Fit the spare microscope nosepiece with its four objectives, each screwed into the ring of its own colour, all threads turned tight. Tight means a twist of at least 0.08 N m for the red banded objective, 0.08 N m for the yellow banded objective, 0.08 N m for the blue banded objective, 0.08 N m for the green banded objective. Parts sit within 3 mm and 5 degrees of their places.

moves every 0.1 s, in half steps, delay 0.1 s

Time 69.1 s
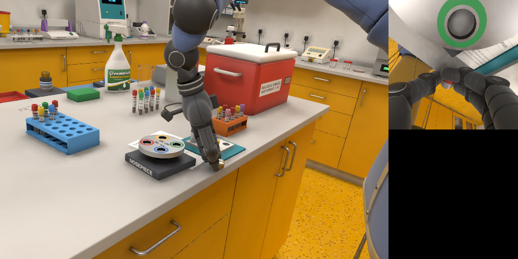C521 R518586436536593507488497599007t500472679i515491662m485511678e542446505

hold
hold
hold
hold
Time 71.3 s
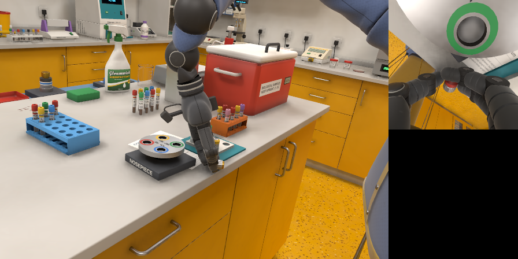C521 R518588434535594499485506599008t500474676i515491662m485519678e544449511

R501498498
hold
Rm500500501
Rt500504502m500496501
hold
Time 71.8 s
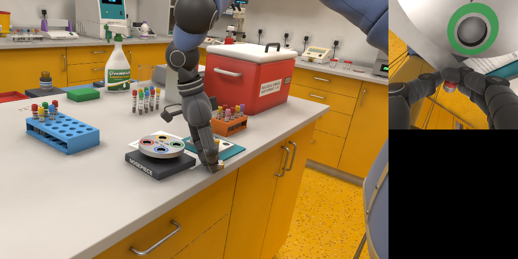C521 R518588434534594498485507599009t500474676i515491662m485519678e544450512

Rt500505501m500494499
Rt500507500m500493499
Rt500508499m500493498
Rt500509498
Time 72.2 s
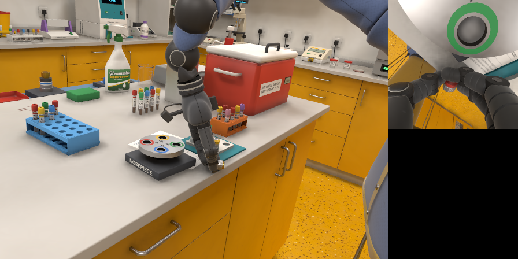C521 R518588434534594498485507599004t500477679i515491662m485517679e544450512

Rt500512497
Rt500513495
Rt500513495
hold
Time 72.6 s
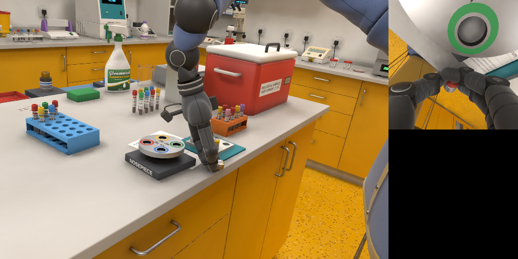C521 R518588434534594498485507599002t500480678i515491662m485519680e544450512

hold
R501496498
R501492498
R501490498
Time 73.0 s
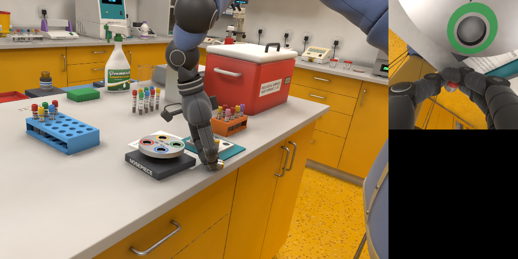C521 R518587434534594498485507599002t500482678i515492662m485520680e544449512

R502488497
hold
hold
R499498497
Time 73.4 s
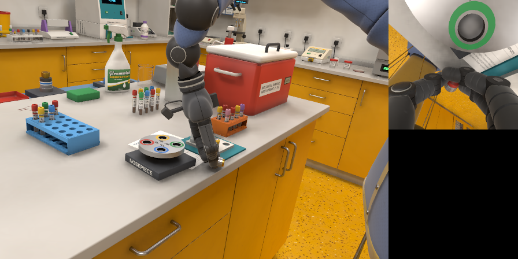C521 R518586434534594498485507599002t500482677i515492662m485520680e545448512

hold
R501494498
R502482497
R502468497
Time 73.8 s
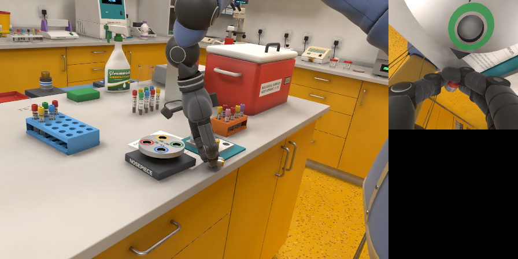C521 R518585434534594498485507599002t500482677i515492662m485520680e545448512

R500450496501500503500
R498438495501500507500e532460504
R490436490499498513500e537458504
R478444483499498518500e531464501
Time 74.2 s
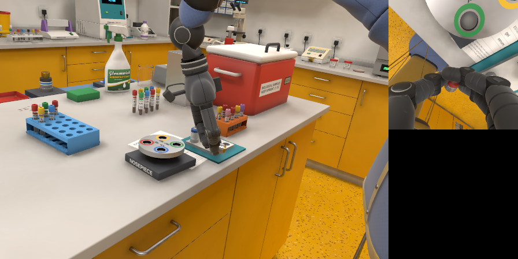C521 R517574433530595498484507599002t500482677i515492662m485520680e550442512

R465458476498498520500e520476497
R455470470499496522500
R451482465499496527500
R449486464498496529500
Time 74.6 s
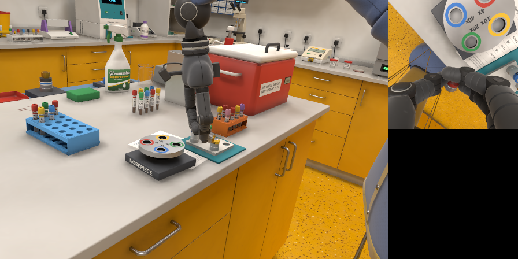C521 R508567428515599498481505598002t500482677i515492662m485520680e554435511

R451490465499496531500
R451492465499496534500
R451492465498496536500e498496495
R449494464498496536500e496496491
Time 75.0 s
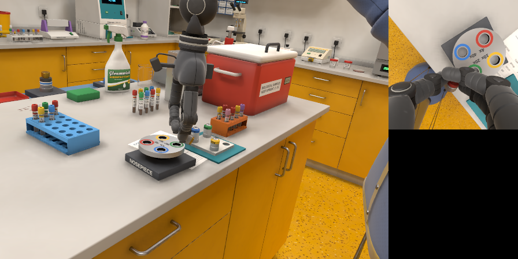C521 R497565421492600497477501597002t500482677i515492662m485520680e554434509

R449494464500496537500
R449494464500496537500
R451494465499496538500
R451496465499496538500
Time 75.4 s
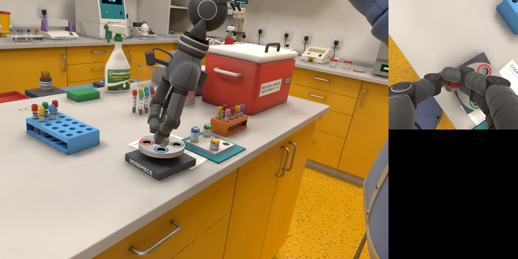C521 R485564414467594496475495597002t500482677i515492662m485520680e552433505

R448500466501496539500
R448502466502496538500e467512472
R448506466502496538500e464518471
R449510469502496538500e459526470
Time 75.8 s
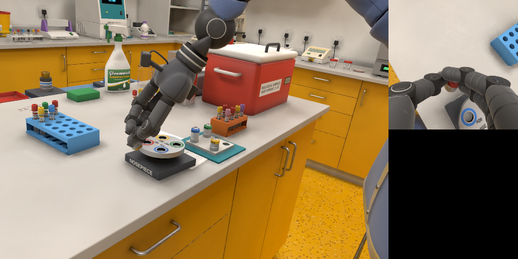C521 R473563407443582495474488596002t500482677i515492662m485520680e546434500

R448514471503496536500
R446512470504496534500
R446516470502498533500
R448518471500498532500
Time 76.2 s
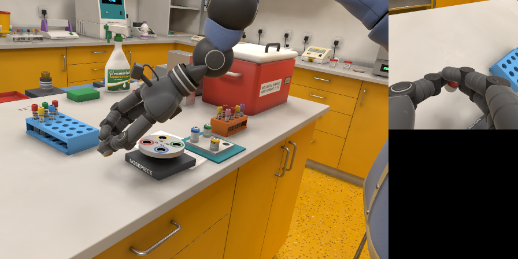C521 R460566401425566495476480595002t500482677i515492662m485520680e537439491

R448524473502498529500
R452530475503498527500
R462544478503498527500e450564470
R472554484502498524500
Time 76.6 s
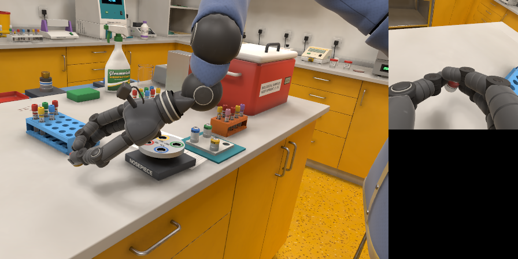C521 R449571396413549495479474594002t500482677i515492662m485520680e527450484

R487548490502500517500
R497536496500500512500
R504518497
R504506497
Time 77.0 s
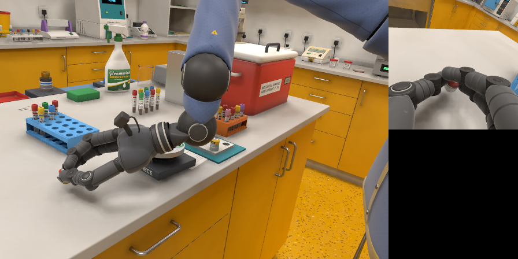C521 R446580394408539494482471594002t500482677i515492662m485520680e519461479

hold
hold
R504506493509500500500
R504512489515500502500
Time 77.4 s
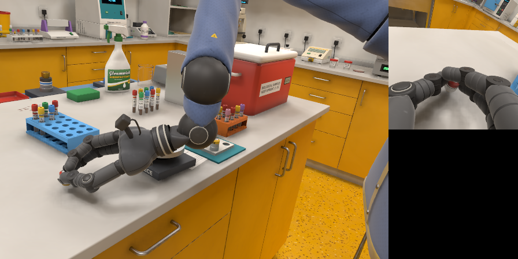C521 R446581394408539495482470594002t500482677i515492662m485520680e519462479

R504514489512500502500
R503510495
R503508499
R502508497
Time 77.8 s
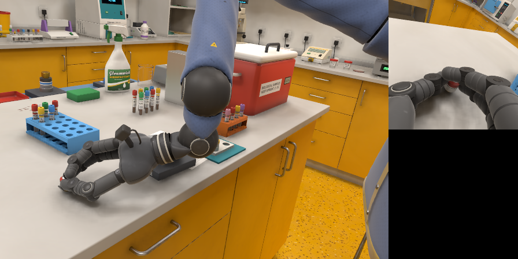C521 R447584393408538497482464591002t500482677i515492662m485520680e515466474

R502508497
R502506497
R500504496
hold
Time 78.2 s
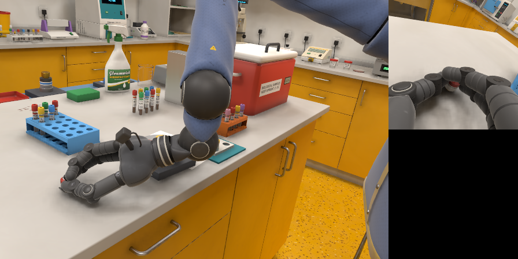C521 R447585393408538497482464591001t500483677i515493663m485521680e515467473

hold
Rt500495499m500505500
Rt500496498m500504499
Rt500496498
Rt500494500m500505500
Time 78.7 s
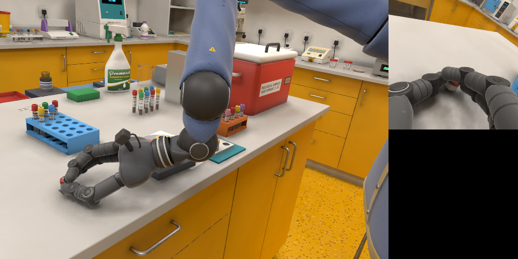C521 R446586393408538497482464591006t500479676i515491662m485524680e515468473

Rt500492500m500505499
Rt500491501
Rt500491501m500504499
Rt500491501m500504499
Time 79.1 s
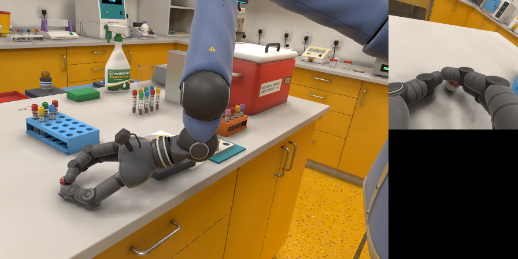C521 R446585393408538497482464591016t500471676i515491661m485528679e515467473

Rt500491500
Rt500493500
hold
Rt500497500m500501500
